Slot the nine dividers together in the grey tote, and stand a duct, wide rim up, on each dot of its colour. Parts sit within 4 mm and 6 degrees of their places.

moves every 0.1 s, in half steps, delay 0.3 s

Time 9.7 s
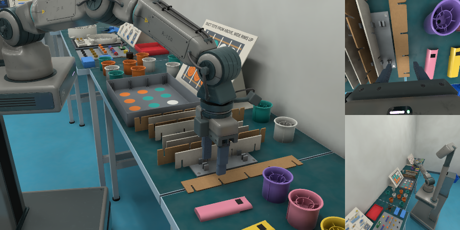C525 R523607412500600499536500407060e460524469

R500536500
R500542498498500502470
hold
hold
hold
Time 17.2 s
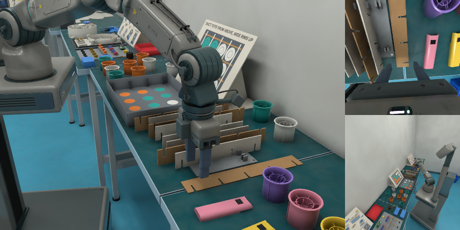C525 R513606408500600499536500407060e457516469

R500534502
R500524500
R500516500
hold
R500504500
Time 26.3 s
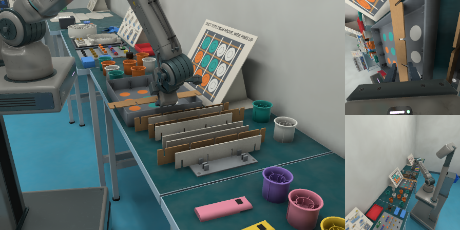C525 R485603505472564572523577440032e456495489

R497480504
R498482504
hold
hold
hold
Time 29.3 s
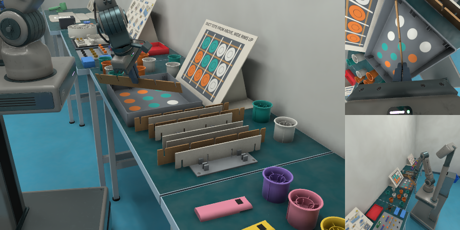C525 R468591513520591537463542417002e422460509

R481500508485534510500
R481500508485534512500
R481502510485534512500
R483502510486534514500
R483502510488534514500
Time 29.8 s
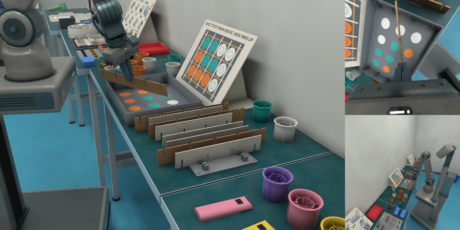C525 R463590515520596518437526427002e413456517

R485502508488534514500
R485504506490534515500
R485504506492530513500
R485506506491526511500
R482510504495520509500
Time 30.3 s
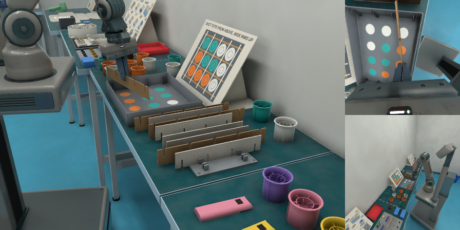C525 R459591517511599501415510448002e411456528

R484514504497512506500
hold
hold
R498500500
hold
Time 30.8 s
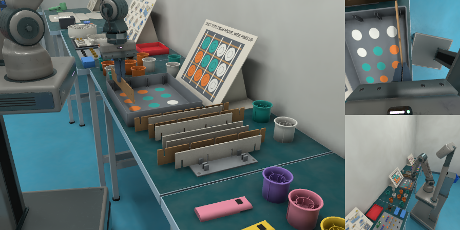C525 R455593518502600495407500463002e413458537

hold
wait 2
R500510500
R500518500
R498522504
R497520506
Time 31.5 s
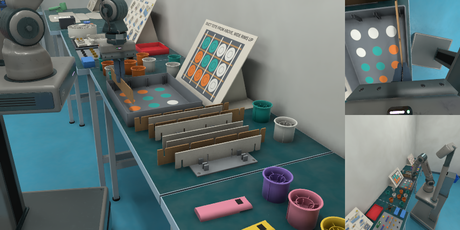C525 R455593518502600495407500463002e413458538

R497518506
R500516502
R500518500502500502500
R500522500
R502528500504500503500
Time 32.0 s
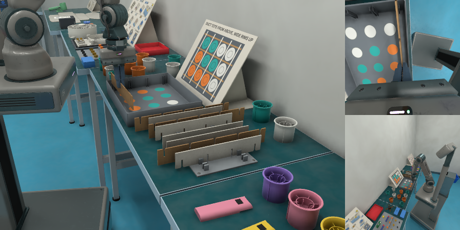C525 R454599519502600495407500463002e418460538

R502532498506500503500
R500532498506500501500
R500526498504500500500
R500518498
R502510500
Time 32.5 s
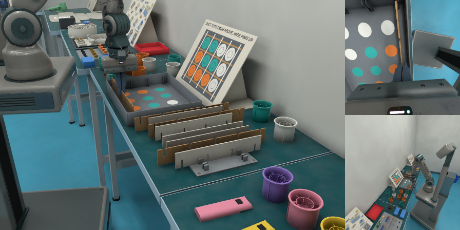C525 R454605519500600498407499463002e427464535

R500504500
hold
hold
R500502500500500500511
hold
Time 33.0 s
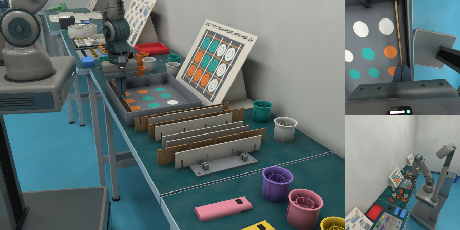C525 R454609519500600500407500463002e432466531

hold
hold
hold
hold
R500478500
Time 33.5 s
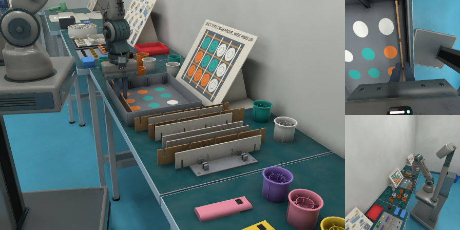C525 R454609519500600500407500463013e432466530

R503454496500498500505
R523440475500490500500
R544444450500480500500e472486499
R559464437498470500500e502500486
R559482437498464500500e525510475
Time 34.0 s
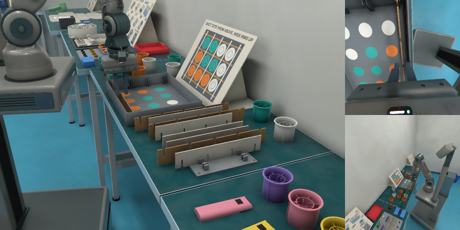C525 R455603518500600500407500462018e427463533

R557496439500462500500e537516469
R555500441500462500500e538518467
R553500441500462500500
R555498441500460500500
R555500441500460500500
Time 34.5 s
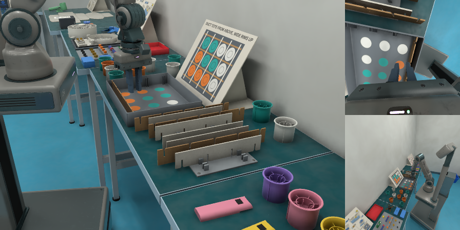C525 R469596503500600500422500437018e428463528

R555500441500462500500
R555500441500462500500
R555498441500462498500
R553500441500462498500
R553498441500462500500
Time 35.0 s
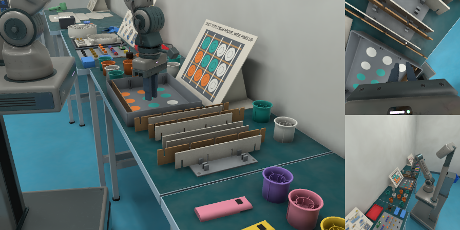C525 R484596487499600500449500414018e437468519

R555500441500460500500
R556500443500460500500
R553500441500462498500
R555498441500462498500
R555498441500462500500
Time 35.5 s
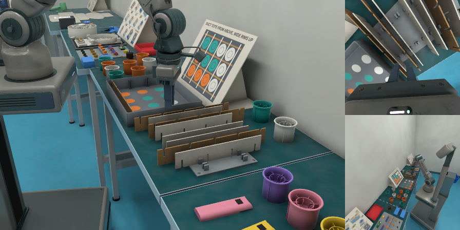C525 R498596472499600501482501402018e445475508

R555500441498462500500
R557500439498462498500
R557500437500462498500
R557502437500470500500
R555506441500480500500
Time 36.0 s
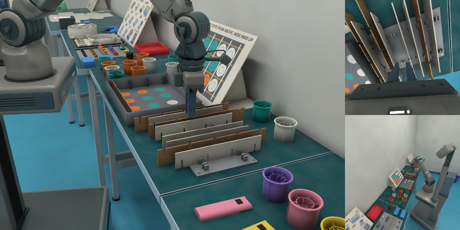C525 R512596456499600500517500401018e452485496

R543508457500490498500
R527510471500496498500
R512506486
hold
hold
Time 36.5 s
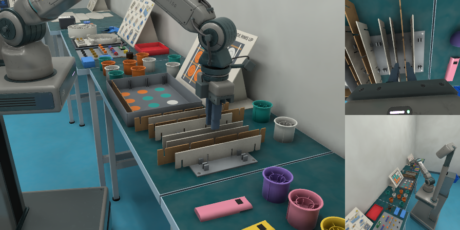C525 R525597442499600501536501407018e458500485

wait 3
R500500500
hold
hold
R500516500
R502532502
R502548502
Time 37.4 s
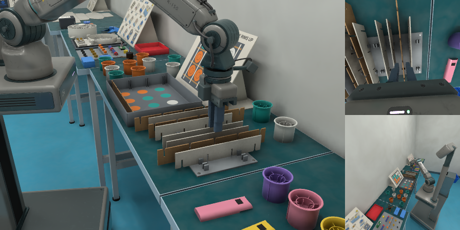C525 R526598441500600500536500407018e459502484

R500550500
R498540500
R500526500
R500512500
R500504500
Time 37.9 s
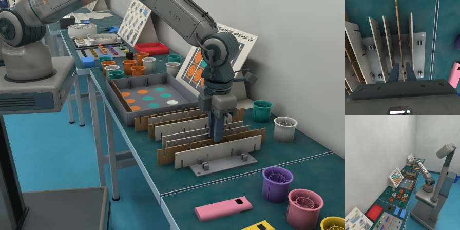C525 R527606441500600500536500407018e461507483

hold
R500500500500500500482
hold
hold
hold
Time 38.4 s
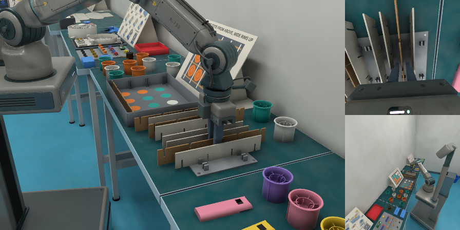C525 R526610441500600500536500407018e461509482

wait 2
R500482500
R500460502500498500500
R497430510500494500500e488460520
R495416525500488502500
R490426550498476502500
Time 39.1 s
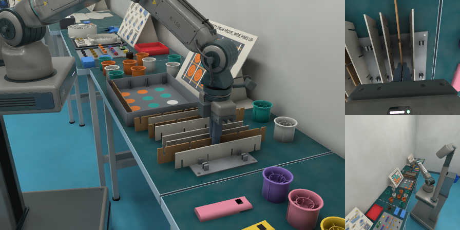C525 R527608441500600500536500407002e461508482

R482452569498466502500
R479476579500460502500
R481490579500460502500
R481498577500460502500
R481500579500460502500
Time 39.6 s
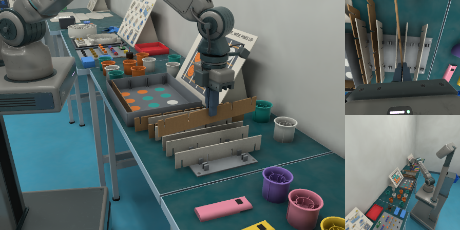C525 R524591452499600499554500416002e456494490

R481500577498460500500
R481500579498462500500
R481500579500462502500
R481500579500460502500
R481502577498460500500
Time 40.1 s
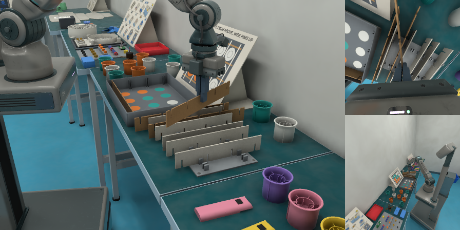C525 R519591473499600498581500441002e451484498

R481500579498460500500
R479500579500462500500
R479500579500462502500
R479500577498460500500
R481500579498460500500
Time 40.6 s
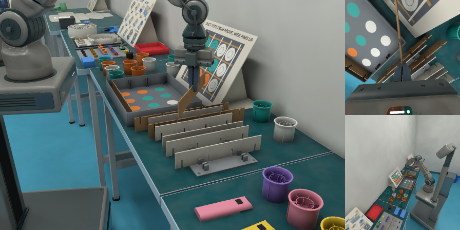C525 R514591493499600497596500473002e447478506

R481500579500460500500
R481500579500460500500
R480500581500460500500
R480502581498462500500
R480506583498470500500
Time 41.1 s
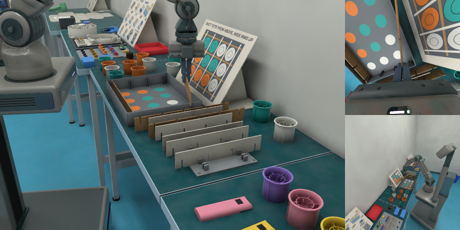C525 R509591514500600496600500509002e444474513

R479508579500478500500
R483512562500488500500
R491514539
R496512517
R498504504
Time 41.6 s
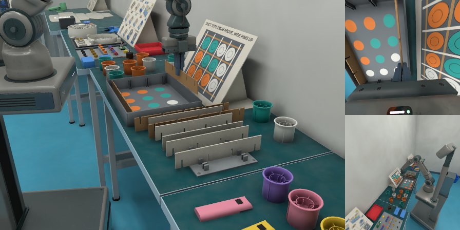C525 R504592535502600495593500536002e442472521

hold
hold
hold
hold
hold
R500510500500498498500e503504508
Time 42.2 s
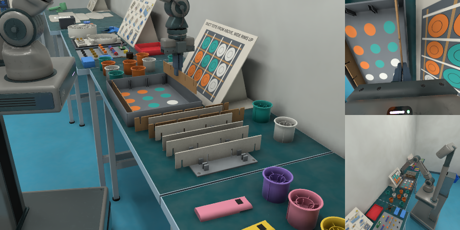C525 R503594538501600495593501536002e443473524

R500522500e507508509
R498524504500498500500e511510509
R497520506
R497516506
R498516502
R500518500502500500500
R500524500504500502500
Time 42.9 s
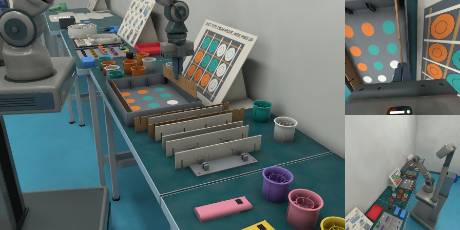C525 R503598539502600495593500537002e445475525

R500528500506500501500
R502532498506500501500
R502532498504500502500
R502528498504500502500
R500518500
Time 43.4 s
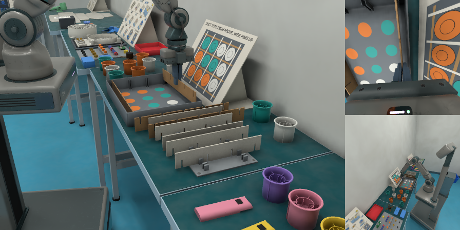C525 R503604539501600498593500537002e448478524

R500510498
R500504500
hold
hold
R500502500500500500511
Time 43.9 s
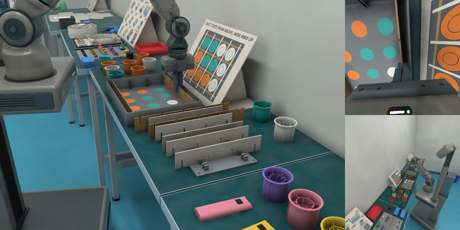C525 R503610538500600500593500537002e451481522

hold
hold
hold
hold
hold
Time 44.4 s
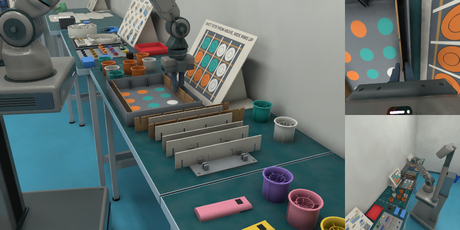C525 R503610538500600500593500537013e452482522

R500478500
R500456496500502500500
R504440481500512500500
R508442465500522500500
R513456454500530500500
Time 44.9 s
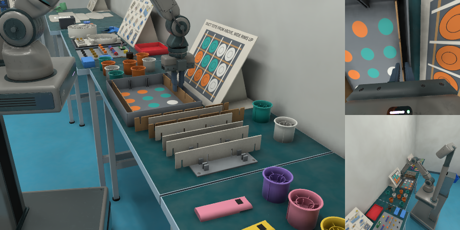C525 R503607538500600500593500537013e451481522

R512476452500536502500
R512490452500538502500
R512496452500538500500
R510498452500538500500
R511498454500538500500
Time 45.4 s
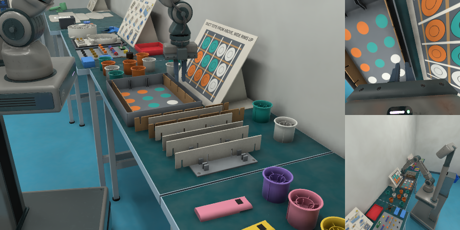C525 R505597529500600500599500514013e445475518

R512500452500536500500
R512500452500536500500
R510500452500538500500
R511498454500538500500
R511498454500538500500
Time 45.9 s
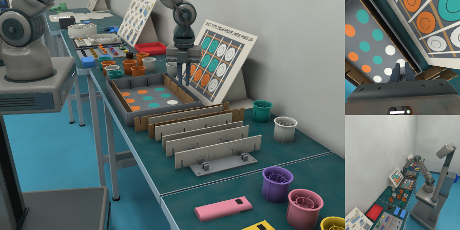C525 R508596516500600501598500480013e446475515

R513498454500538500500
R512500452500536500500
R510500452500536500500
R510500452498538500500
R513498454500538500500
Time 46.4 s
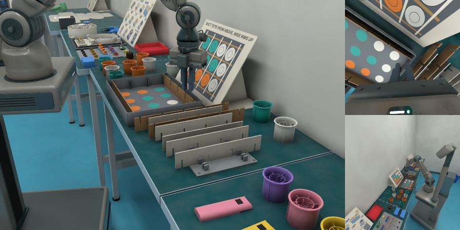C525 R511596504500600501585500448013e447477512

R513498454500536500500e512512497
R510500452500536500500
R511500454500538500500
R512500452500536500500
R512502448500532500500
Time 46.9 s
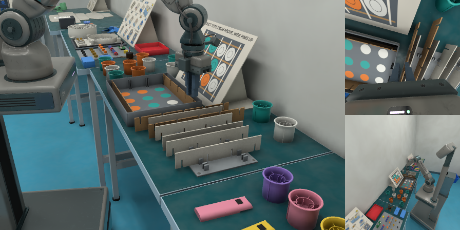C525 R514596492500600500563500423013e449480510

R512506448500526500500
R511508456500516500500
R508508467500508500500
R504506483
hold
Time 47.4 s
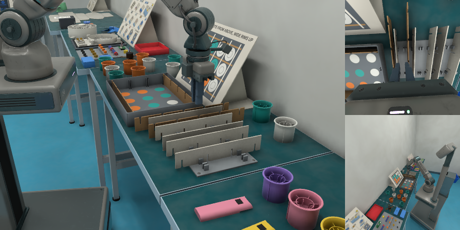C525 R517596479500600501539501408013e453484506

R500500500
hold
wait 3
R500516500498500500500
R502534500
R500548500
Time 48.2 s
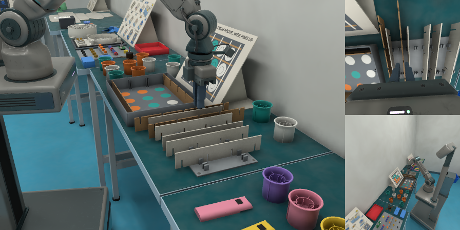C525 R518597476500600501537501407013e454486504

R500550500
R500542500
R502528500
R500512498
hold
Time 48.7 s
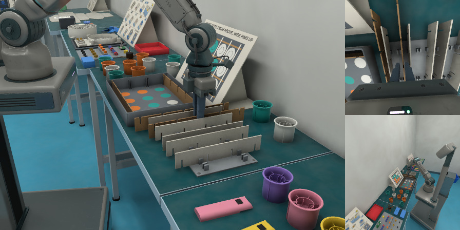C525 R518607476499600500537500407013e457490503

hold
R500500500500500500487
hold
hold
hold
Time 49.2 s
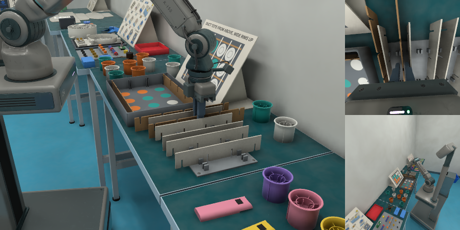C525 R518610476500600500537500407009e459492503

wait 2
R500484500
R500464502
R500436502
R498416502500498500500
R495408507500488500500
R490414515500476500500
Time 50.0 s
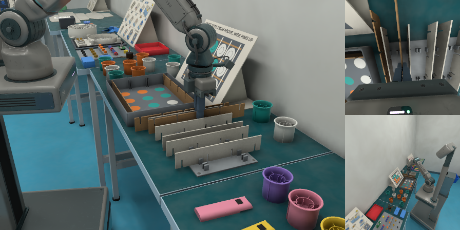C525 R518605476500600500537500407002e457490503

R483436528500466500500
R478458537502464500500
R475478543502462500500
R473486546502462500500
R473492548500462500500
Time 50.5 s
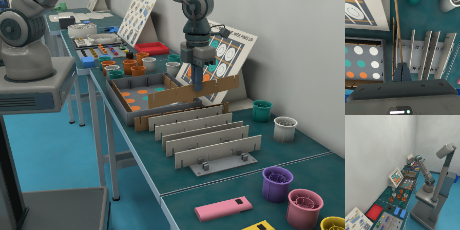C525 R516585480500600500554500416002e448478506

R473496548500464500500
R472502550502464500500
R472502550502462500500
R471502548502462500500
R474500549502462500500
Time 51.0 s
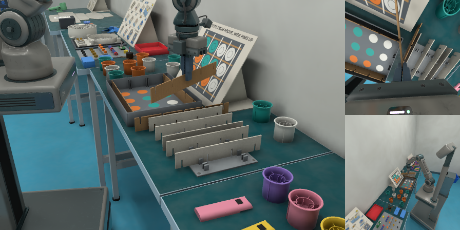C525 R509582492501600501579500438002e440472508

R473502548502464500500
R471502548502464500500
R472502550502462500500
R474500549502462500500
R471502548502462500500e486490516
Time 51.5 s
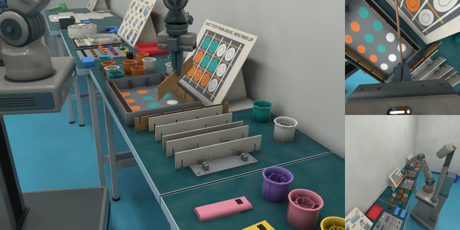C525 R502583505501600503595500468002e435467510

R471502548502464500500
R473504548502464500500
R473506548502462500500
R473512548502462500500
R473518548502464500500
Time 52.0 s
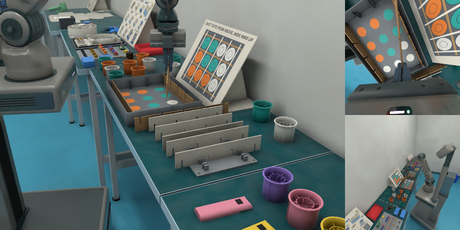C525 R495583518500600504600500502002e431464513

R475530543500470502500
R480540539500476500500
R487542526500484500500
R493534511
R496518502
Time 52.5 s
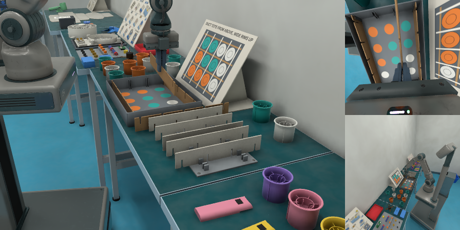C525 R488588530498600505595500532002e431464515

R498506500
hold
hold
hold
R500500500
hold
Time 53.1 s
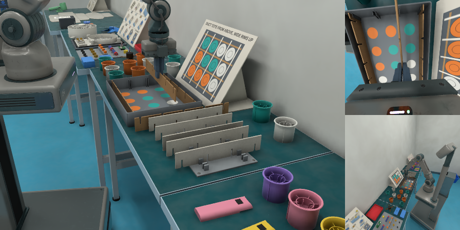C525 R487594532498600505593500537002e434467516

hold
R500510500
R500520500
R502524496
R503520492
R503516492
R502516496
R502520498
